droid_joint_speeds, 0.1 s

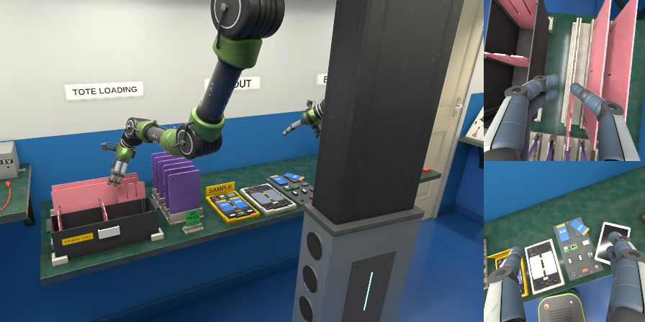R joints 15 -6 117 48 -79 73, 555 -240 1119, 65 -4 -76, -13 -99 -5, 126, tips 0 -75 146, 12 74 147, -12 74 147. L joints 23 22 66 -16 -47 161, 599 531 986, -13 44 -89, 99 15 -7, 17, tips 0 17 146, 12 -16 146, -12 -16 147. Torso joints 831. Base. Camera -649 528 1542, 86 -35 -37, -37 -93 3

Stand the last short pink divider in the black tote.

[0.06, 0.04, -0.07, 0.04, -0.03, -0.04, 0.00, 0.000, 0.000, 0.000, 0.000, 0.000, 0.000, 0.000, 0.000, 0.000, -0.05, 0.00, 0.00, -0.06, -0.02, 0.06, 0.87, 0.000, 0.000, 0.000, 0.000, 0.000, 0.000, 0.000, 0.000, 0.000, 0.000, 0.064, -0.160, 0.00]
